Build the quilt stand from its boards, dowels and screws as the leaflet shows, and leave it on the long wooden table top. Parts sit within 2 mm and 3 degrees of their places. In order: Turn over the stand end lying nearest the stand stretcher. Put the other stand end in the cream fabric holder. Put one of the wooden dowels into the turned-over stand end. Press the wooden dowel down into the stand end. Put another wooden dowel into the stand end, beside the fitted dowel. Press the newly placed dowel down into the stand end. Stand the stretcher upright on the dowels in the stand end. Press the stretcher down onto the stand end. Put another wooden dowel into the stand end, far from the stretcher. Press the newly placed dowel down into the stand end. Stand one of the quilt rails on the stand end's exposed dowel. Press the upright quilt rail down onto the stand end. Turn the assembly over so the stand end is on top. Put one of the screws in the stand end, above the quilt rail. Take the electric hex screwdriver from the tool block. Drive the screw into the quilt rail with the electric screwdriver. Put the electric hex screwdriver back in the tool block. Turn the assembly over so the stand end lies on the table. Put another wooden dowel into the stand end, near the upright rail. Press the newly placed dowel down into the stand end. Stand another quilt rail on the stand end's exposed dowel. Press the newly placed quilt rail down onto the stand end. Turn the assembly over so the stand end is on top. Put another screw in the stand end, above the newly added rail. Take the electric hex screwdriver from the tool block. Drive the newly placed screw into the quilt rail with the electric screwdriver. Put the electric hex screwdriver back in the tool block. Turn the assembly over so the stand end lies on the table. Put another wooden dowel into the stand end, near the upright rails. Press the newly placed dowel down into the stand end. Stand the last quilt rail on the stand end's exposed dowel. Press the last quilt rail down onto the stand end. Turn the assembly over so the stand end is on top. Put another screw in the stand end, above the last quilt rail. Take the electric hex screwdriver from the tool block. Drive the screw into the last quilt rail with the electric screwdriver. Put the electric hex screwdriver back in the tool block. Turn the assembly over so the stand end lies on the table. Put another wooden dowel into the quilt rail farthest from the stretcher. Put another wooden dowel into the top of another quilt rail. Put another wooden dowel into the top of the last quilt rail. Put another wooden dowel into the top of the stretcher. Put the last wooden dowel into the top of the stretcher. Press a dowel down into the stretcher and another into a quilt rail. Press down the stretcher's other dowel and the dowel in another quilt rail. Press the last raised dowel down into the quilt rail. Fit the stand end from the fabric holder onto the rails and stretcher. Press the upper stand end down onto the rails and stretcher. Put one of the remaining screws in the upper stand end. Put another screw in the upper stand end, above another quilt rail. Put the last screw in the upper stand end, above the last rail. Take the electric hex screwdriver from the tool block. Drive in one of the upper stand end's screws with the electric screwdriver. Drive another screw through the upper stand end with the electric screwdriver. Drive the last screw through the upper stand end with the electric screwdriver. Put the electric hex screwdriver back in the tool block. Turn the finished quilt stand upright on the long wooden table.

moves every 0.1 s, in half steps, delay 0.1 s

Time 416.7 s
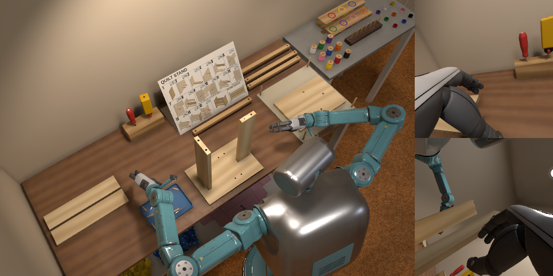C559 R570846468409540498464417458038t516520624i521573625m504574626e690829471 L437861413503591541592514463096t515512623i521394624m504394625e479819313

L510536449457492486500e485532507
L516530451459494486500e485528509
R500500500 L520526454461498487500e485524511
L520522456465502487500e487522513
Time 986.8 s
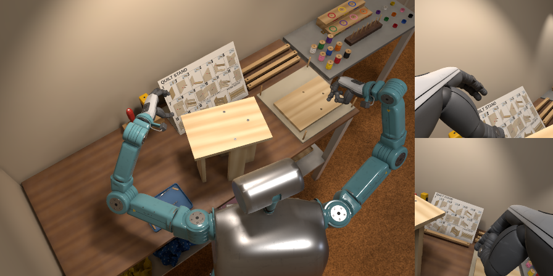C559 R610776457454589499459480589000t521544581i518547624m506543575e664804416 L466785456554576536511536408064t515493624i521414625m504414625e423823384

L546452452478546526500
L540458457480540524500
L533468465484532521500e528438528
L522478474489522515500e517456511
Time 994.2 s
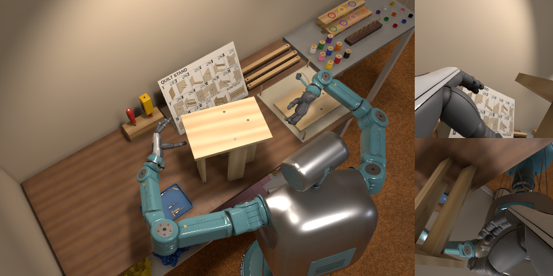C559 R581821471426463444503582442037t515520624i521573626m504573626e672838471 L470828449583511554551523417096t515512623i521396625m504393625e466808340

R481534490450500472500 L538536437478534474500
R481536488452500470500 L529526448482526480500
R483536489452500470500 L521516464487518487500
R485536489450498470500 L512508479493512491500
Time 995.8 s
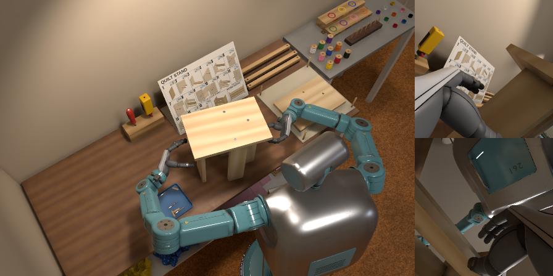C559 R560841460408473470531500405037t515520624i521573626m504573626e661851469 L479835434595500530530500405096t515512623i521396625m504393625e467803340

hold
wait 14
R478494494 L516500505
R457488486 L529500511
R443482481 L539498513
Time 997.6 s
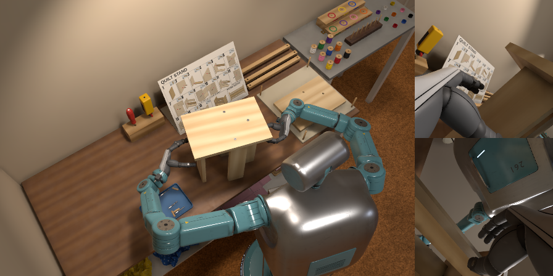C559 R555839458409473470531500405037t515520624i521573626m504573626e658851470 L483835435595500530530500405096t515512623i521396625m504393625e467803340

R441482483498502500500 L543498514
R451484486 L537498511
R467490489 L525500508
R482494494
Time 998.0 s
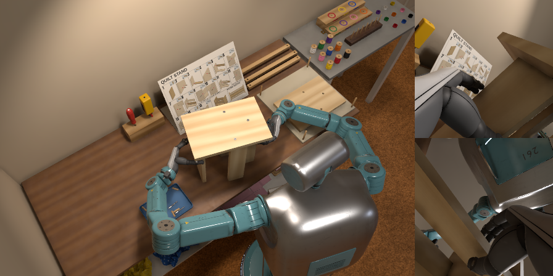C559 R546836456408472471530499405037t515520624i521573626m504573626e650850471 L489835437595500530530500405096t515512623i521396625m504393625e467803340

hold
R500500500
hold
L500500500
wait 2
Rt500504500i500495500m500495500 Lt500490502i500504501m500504500
Rt500505500i500494500m500494500 Lt500489502i500510501m500510500
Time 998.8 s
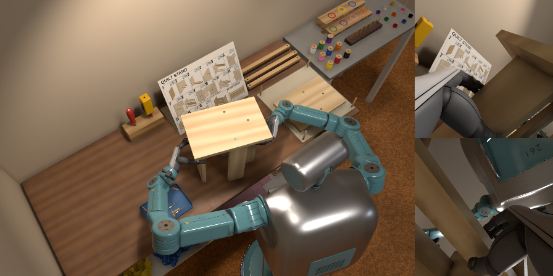C559 R545836455408472471530499405036t515521624i521572626m504572626e649850471 L489835438595500530530500405096t515510623i521397625m504394625e467803340

Ri500494500m500494500 Li500511500m500512500
Rt500504500i500494500m500494500 Lt500497500i500497499m500506500
Rt500504500i500494500m500494500 Lt501478502i500506502
Rt500504500i500494499m500494499 Lt502459499i499519503m500507500
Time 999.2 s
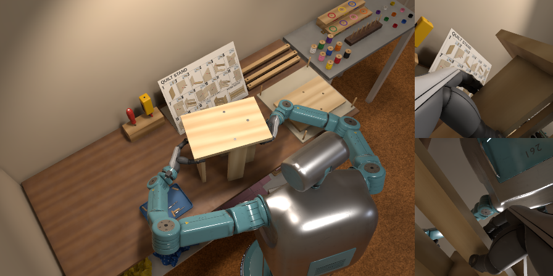C559 R545836455408472471530499405024t515526624i521565626m504565626e649850471 L489835438595500530530500405089t515505624i521400625m504403625e467803340

Rt500504500i500493499m500494499 Lt502450495i499530503m500514500
Rt500504500i500494500m500494500 Lm500515500
Rt500504500i500501500m500501500 Lt503452493i499532502m500518500
Rt501510497i500494497m500497498 Li499532501
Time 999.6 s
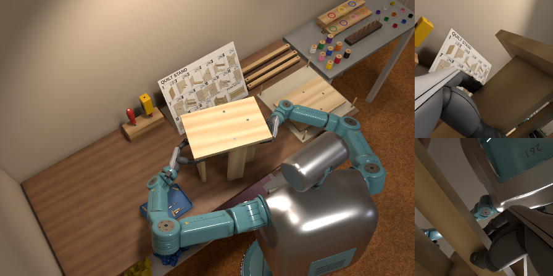C559 R546836455408472471530500405015t515529625i521559626m504560626e649850471 L489835437595500530530500405085t515501625i521400626m504402625e467803340

Rt503527489i499483492m500491495
Rt505539480i499473487m501485493
Rt505539479i498473486
Rt505539479i499472486m501484492
hold
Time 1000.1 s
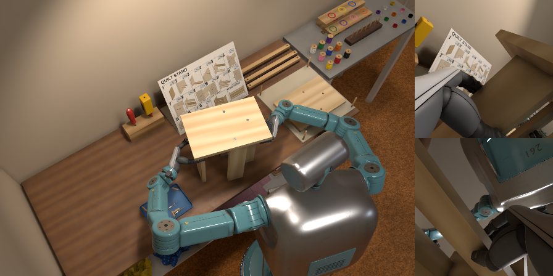C559 R545836455408472471530499405011t515533624i521559625m505559625e649850471 L489835438595500530530500405084t515501625i521402626m504402626e467803340

hold
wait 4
R500484500 L500482502
R500466502e501478508 L500466502
R502446502504500502500e499466512 L502446502506500501500
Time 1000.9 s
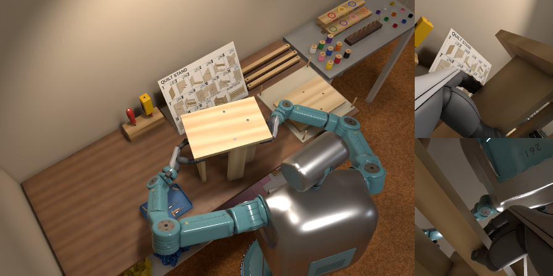C559 R545835455408473471530499405011t516533624i521559625m506559625e649849471 L489834438595500530530499405084t513501624i520402626m503402626e467802339

R502438502510498505500e495462512 L504438500512500503500
R501446508519498508500e489462511 L506446503522498506500
R501464516529498511500e485462511 L505466506529496509500
R500480520535496513500e483464507 L505482510535496511500
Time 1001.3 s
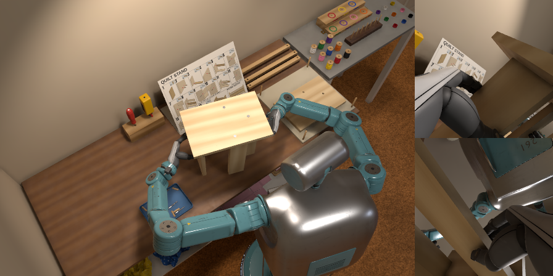C559 R546825457409473468531510405011t516533624i521559625m506560625e647841474 L490824439595500531531510405084t512501624i519402626m503402626e468801337

R500488522535496513500e479466506 L505490512539496513500
R498492524535496515500e480468504 L503494512539496513500t508451493
R498498526535496515500 L503500514537496513500
R496502526537496513500 L503504516537498513500
